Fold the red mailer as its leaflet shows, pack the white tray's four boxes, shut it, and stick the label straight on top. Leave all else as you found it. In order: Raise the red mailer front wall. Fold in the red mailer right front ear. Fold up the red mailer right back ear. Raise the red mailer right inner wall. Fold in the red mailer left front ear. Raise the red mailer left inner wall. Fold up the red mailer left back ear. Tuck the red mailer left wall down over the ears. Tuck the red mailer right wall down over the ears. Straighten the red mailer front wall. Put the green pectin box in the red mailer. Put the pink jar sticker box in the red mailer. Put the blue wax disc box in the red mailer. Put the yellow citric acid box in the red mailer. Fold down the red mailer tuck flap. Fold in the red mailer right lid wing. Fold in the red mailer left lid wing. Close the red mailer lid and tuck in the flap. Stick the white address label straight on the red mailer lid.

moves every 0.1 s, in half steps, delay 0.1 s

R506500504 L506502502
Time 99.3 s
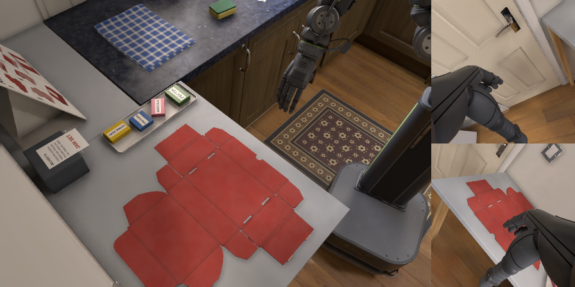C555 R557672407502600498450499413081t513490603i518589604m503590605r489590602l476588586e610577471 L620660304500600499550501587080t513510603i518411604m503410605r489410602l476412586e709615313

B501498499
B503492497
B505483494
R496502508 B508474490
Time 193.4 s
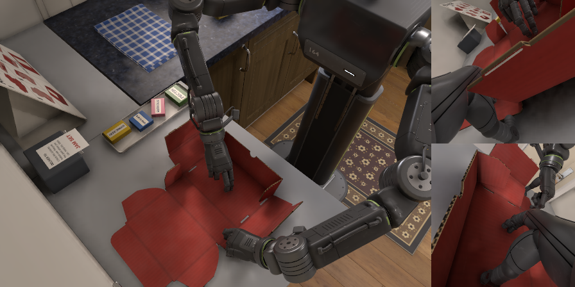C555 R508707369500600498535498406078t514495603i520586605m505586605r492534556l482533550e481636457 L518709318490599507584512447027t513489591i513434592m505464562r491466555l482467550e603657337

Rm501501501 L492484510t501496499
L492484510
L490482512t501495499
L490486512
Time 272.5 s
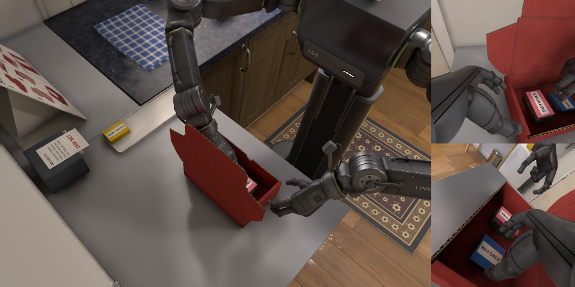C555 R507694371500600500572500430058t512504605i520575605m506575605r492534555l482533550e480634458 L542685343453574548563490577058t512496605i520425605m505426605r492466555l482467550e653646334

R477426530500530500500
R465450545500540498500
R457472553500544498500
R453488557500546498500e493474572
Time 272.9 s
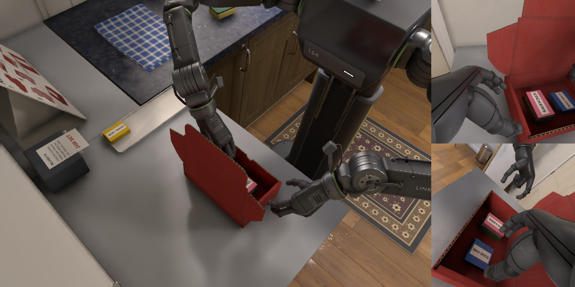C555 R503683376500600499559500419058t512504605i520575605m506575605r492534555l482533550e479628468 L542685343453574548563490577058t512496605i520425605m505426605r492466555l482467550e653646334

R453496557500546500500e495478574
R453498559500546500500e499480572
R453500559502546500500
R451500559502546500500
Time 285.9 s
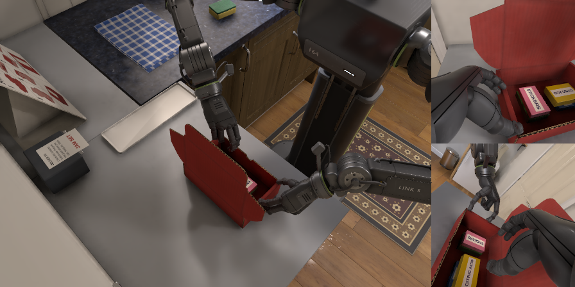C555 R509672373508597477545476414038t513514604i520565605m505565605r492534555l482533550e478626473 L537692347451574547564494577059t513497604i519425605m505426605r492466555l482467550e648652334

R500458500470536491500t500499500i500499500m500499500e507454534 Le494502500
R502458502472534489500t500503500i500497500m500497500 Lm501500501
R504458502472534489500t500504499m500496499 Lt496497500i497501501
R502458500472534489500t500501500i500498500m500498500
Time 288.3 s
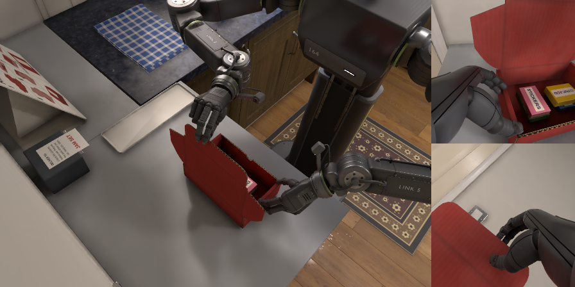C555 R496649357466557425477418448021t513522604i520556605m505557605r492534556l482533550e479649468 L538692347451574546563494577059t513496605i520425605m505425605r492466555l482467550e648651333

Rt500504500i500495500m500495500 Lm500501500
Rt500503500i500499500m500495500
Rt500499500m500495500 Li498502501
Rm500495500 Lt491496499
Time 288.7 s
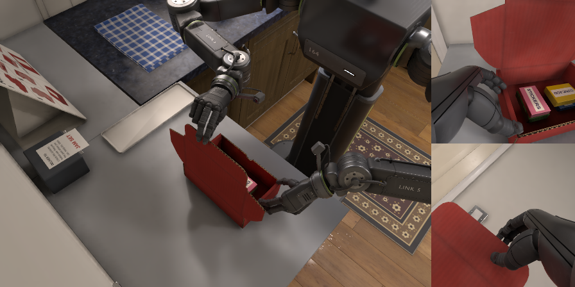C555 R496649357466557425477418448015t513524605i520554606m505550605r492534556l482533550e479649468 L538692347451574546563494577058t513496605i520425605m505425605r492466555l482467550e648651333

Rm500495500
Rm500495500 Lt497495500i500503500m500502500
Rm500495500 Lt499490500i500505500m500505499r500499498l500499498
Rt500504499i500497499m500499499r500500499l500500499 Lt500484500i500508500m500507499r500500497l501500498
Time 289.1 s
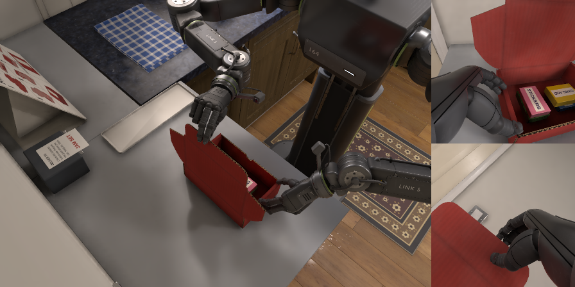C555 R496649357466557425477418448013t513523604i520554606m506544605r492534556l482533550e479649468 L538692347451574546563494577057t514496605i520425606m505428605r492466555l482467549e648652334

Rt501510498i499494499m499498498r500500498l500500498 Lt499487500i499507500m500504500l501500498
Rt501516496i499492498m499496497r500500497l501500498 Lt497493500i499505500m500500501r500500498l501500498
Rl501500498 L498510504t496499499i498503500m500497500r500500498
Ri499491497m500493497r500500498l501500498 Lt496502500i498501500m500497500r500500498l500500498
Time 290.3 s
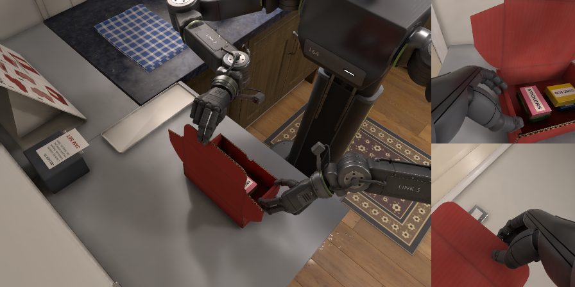C555 R496649357466557426477418448006t513528604i520551605m506543605r492533549l482534544e479649468 L537693347450574545563495577052t517491605i522427605m505427605r492466553l482467548e648652334

R512518514 Lm500499500
R516524516 L498508504t496503500r500500501
R516530518t499509497i498491497m499493496r500501499l500501499 Lt496503500
R516538516
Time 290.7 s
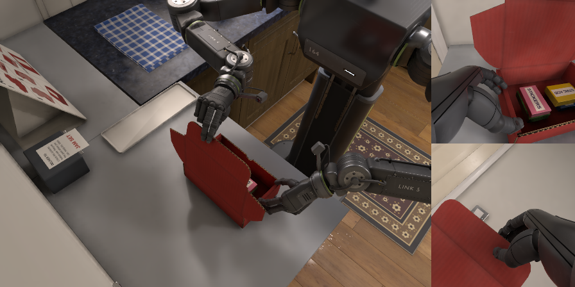C555 R499651360466557425477418448002t513534602i520552605m506544605r492535548l482535543e479651469 L537693347450574545563495577054t517493605i522426605m505426605r492466554l482467549e648652334

R512546514
R510550510500502498500t499502499i499493498m499493496
R508546508502510498500t499500500i500498500m500497499
R506542506502518496500t500497501i500501500m500499500e508522478
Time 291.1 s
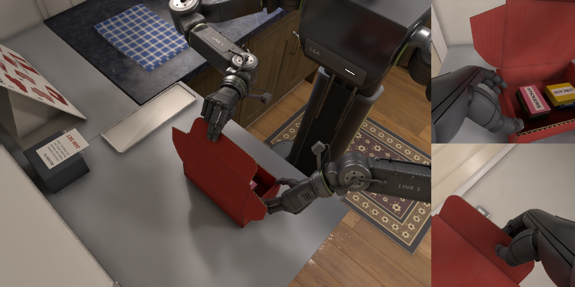C555 R502655363464556426477417449002t513537601i519554606m506550607r492535547l482536543e480654470 L538693348450574545563495577056t517493605i522424605m505425605r492466554l482467549e648652334

R504538504502514496500t500496501i500500499m500497498e508520482
R506530504t500496501m499496498e506514490
R506528508t500496501i500501500m499497498
R506528510t500493501i500505500m499501498r500500501l500500501
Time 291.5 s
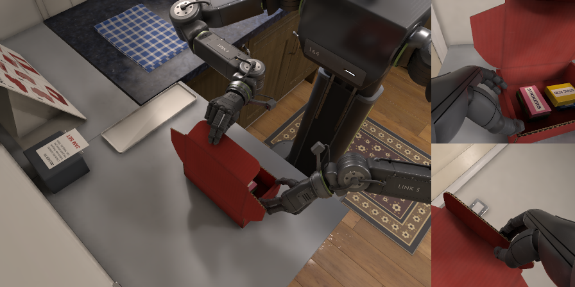C555 R503660364460556428473417451009t513532602i519555605m506554607r492535547l482536543e481657468 L537693347450574545563495578056t516495605i522426605m505426605r492466554l482467549e648652334

R506530508t500489501i500508500m499507497r500500503l500499502
R504532508t500490501i500508500m499505497r500499503l501498505
R500534504t500493501m499502498r500499506l500499503
R496534500t500496501i501501500m499498499l500499504
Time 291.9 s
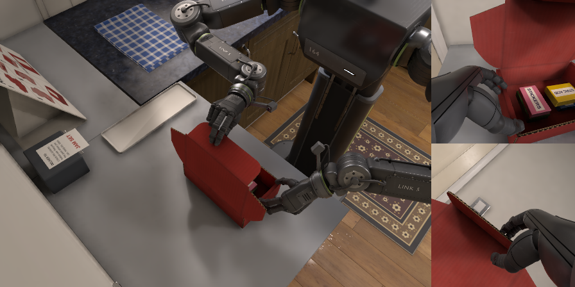C555 R504664365460557428472418451032t513521604i519567605m505566605r492534551l482534547e482659469 L537693347450574545563495578056t516495605i522426605m505426605r492466554l482467549e648652334

R492536494m500494499r500500504l500499503
R488538490i501497500m500491499
R486536488i500496500m500489499
R484532488i500496500m500486499
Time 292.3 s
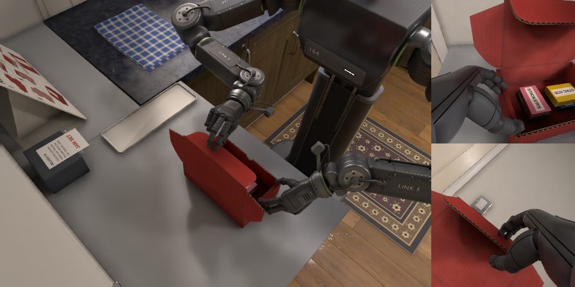C555 R502669364460556428473417451034t513519604i520565605m505568605r492534555l482533550e482662469 L537693347450574545563495578056t516495605i522426605m505426605r492466554l482467549e648652334

R488522490i500496500m500486498
R494512496i500496500m499489498
R502496506m499492499e498492498
R510482512e496486498
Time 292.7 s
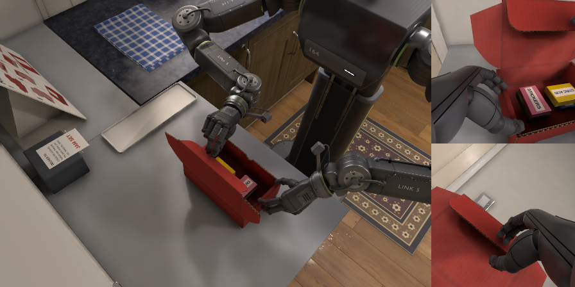C555 R501671363460557428472418450025t513519604i520560605m505555603r492534555l482533550e483663469 L537693347450574545563495577057t516495605i522426605m505426605r492466554l482467549e648652334

R514468518m500498500
R516458518m500500501
R512452514m500502501
R506452508m500503501
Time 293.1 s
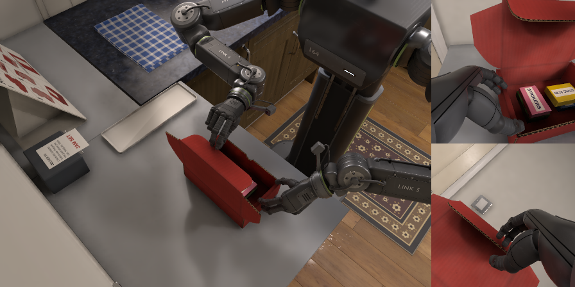C555 R504664366460557429472418450025t513520604i520560605m505554604r492534555l482533550e481660469 L537693347450574545563495578057t516495605i522426605m505426605r492466554l482467549e648652334

R502464504m500504501
hold
Rm501503501
hold
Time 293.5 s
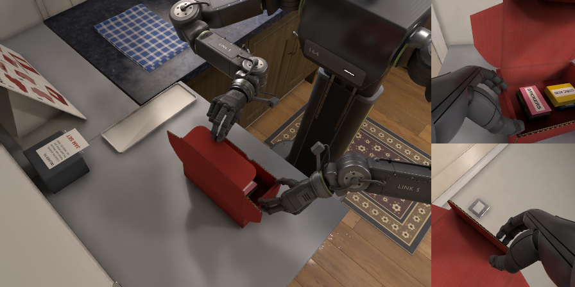C555 R504660366460557429472418450027t513520604i520560605m505558605r492534555l482533550e481658469 L537693347450574545563495577057t516495605i522426605m505426605r492466554l482467549e648652334

Rm501502500
Rm500501500
hold
R500500506500500498500t500496500i500504500m499503500 L500508502
R504498520504498492500t500490500i499511500m500509500
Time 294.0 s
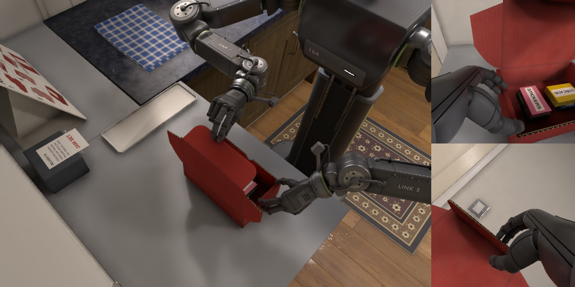C555 R504660366460557428472418450028t513519604i520560605m506560606r492534555l482533550e481658469 L537693347450574545563495577057t516495605i522426605m505426605r492466554l482467549e648652334

R501496536508494484500t500489500i499512500m500510500e489478538
R495494552514488476500i500507500 L502508502
R485496562517484468500i500502500
R469500561519480464500
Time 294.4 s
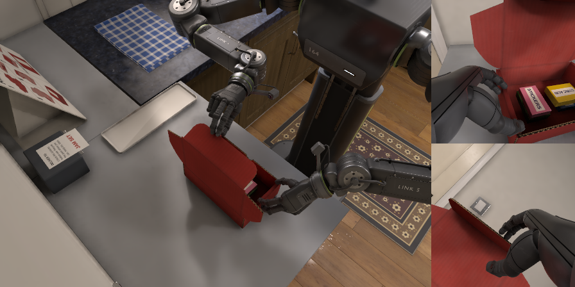C555 R504660372469564430467424444050t513509604i520571605m505570606r492534555l482533550e479653478 L537693347450574545563495577057t517495605i522426605m505426605r492466554l482467549e648652334

R455500555521480462500i500499500 L500508502
R445502549521480460500
R441502547521480460500
R439504545521480460500
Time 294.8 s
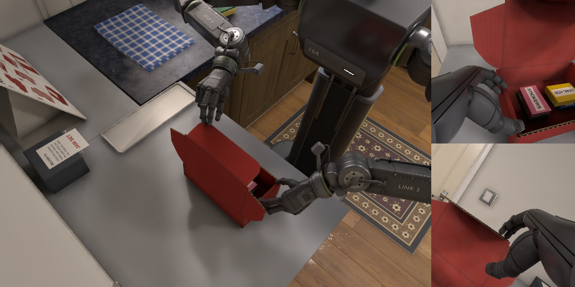C555 R498661382492577436459439432051t513508604i520571605m506572606r492534555l482533550e479645496 L537693347450574546563495577056t517495605i522426605m505426605r492466554l482467549e648652334

R439502539519480460500
R437504529519482460500
R434504515519482460500
R430508499519482462500
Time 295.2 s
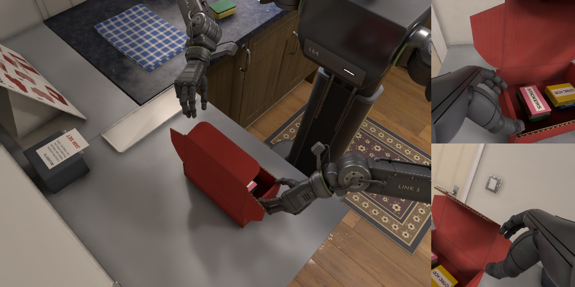C555 R488662388517583446455458421050t513508604i520570605m505571606r492534555l482533550e481638505 L537693347450574545563495577056t517495605i522426605m505426605r492466554l482467549e648652334

R426508481519482462500
R423512460519482462500
R421516444519480462500e480508404
R421518436519480462500
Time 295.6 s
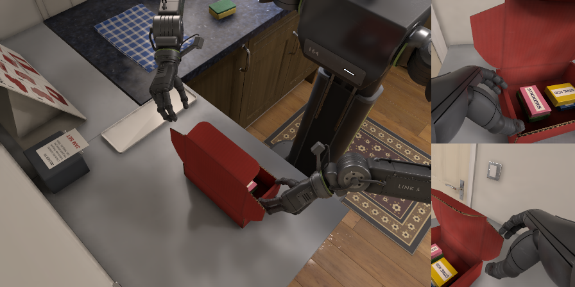C555 R476664385541581459457478413050t513508604i520570605m505571606r492534555l482533550e479638495 L537693347450574545563495577056t517495605i522426605m505426605r492466554l482467549e648652334

R425520430517482462500
R442520423517484466500
R468520419513486472500
R505518426508490482500
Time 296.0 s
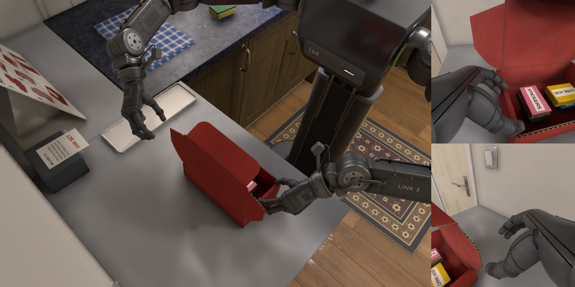C555 R464666373562574472464495407050t513508604i520570605m505571606r492534555l482533550e478641471 L537693347450574545563495577057t517496604i522426605m505426605r492466554l482467549e648652334

R535516445
R550514481
R550512513
R543514533e491500554
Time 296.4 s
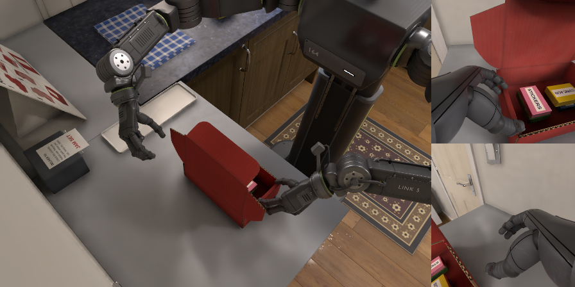C555 R469669365567571476467500406050t513508604i520570605m505571606r492534555l482533550e479643466 L537693347450574545563495577057t517496604i522427605m505426605r492466554l482467549e648652334

R537516539
R535520537
R533524535
R533526529
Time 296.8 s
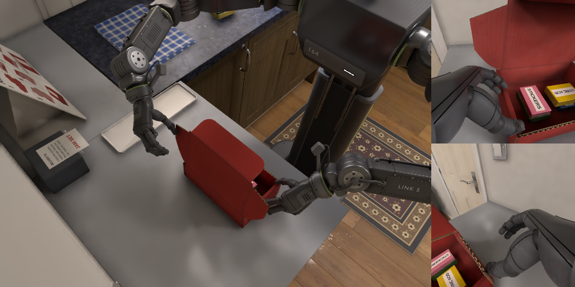C555 R475671371566571476467499406049t513509604i520570605m505571606r492534555l482533550e478643473 L537693347450574546563495577057t516495605i522426605m505426605r492466554l482467549e648652334

R534526521 Ll500500501
R534522511
R532518503t500497501 Lr500500501
R532514495 Lt499501500
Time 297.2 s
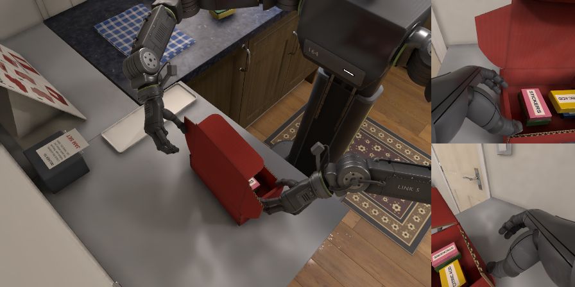C555 R481676375566571476467499406048t512510604i520570605m505571606r492534555l482533550e478644479 L537693347450574546564495577057t513495604i523425605m505426605r492466554l482467549e648652334

R532508489t501497500 Li496500501
R528502483
R526498477 Li495500501
R521496470 Li495500500
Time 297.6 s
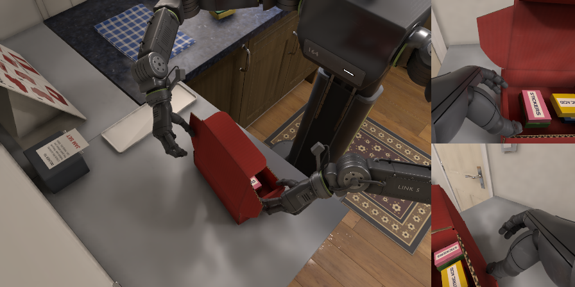C555 R485677372567571476467499406050t512509605i520570605m505571606r492534555l482533550e478645478 L537693347450574546564495577058t513496604i523425606m505425605r492466555l482467550e649652334

R517494470t502497500 Li494500500
R510496478
Rt504501500 Li494501500m501500501
Li494501500
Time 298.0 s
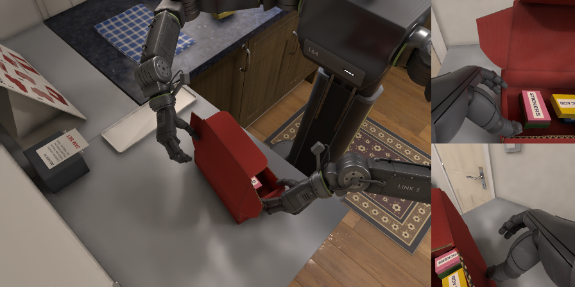C555 R487677369567571477467500406055t509503604i520570605m505571606r492534555l482533550e478644475 L537693347450574545564495577058t512496604i522425606m504425605r492466555l482467550e649652334

R504500496500502500500t506506501 Lm502500501
Rt506507501e500494500 Li493501500
Rt507508501
Rt507510501 Li493501499m503500500
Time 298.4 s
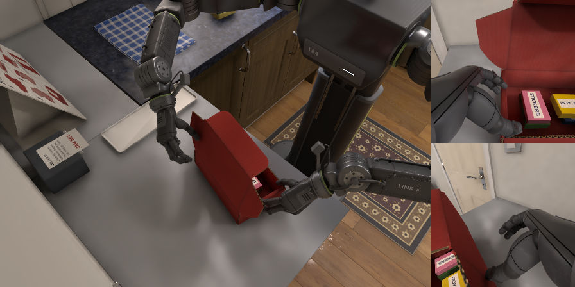C555 R487676368567571477467500406056t510502604i520570605m505571606r492534555l482533550e478644474 L537693347450574545563496577058t512496604i521425606m504425605r492466555l482467550e649652334

Rt508511501
Rt508511500 Li493502499
R498502498t507512500
R490500502t507513500 Li493502500m504501501
R470494513500506500500t502504500
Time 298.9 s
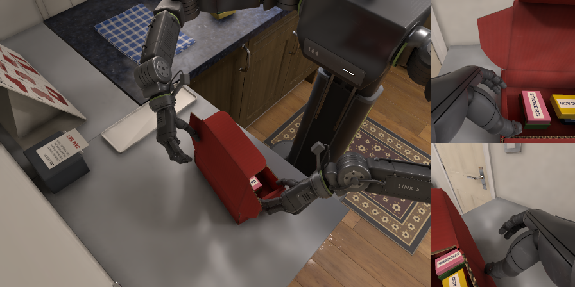C555 R487677368567571477467500406045t517513604i520570605m505571606r492534555l482533550e478644474 L537693347450574545563496577058t512496604i521425605m505425605r492466555l482467550e649652334

R455488529500514500500t497497500 L502508502t500499500i494505500
R449482541500522500500t495494500 L502492502t500493500i498509501m501507500
R451480549500530500500t496494500 L504470502t500488500i499514501m500512500
R459480545500530500500 L504460514496508498500t500488500m500512499
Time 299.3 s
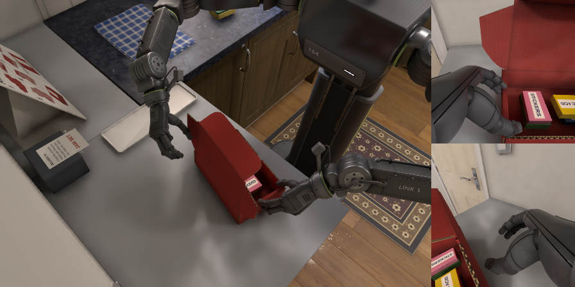C555 R481675372565571473461500408046t515512605i520570605m505571606r492534555l482533550e478643478 L537692347450574545563495577055t513494604i520426605m506426606r492466555l482467550e649652334

R471484539500524500500t499498500e501478548 L505462532486518500500t500489500i501511500m500512500
R483488526500516500500 L507474550478528500500t500495500m500506500
L507482558474532499500t500497500m500505500
L499484566474532499500t500500499i500502499e476492494
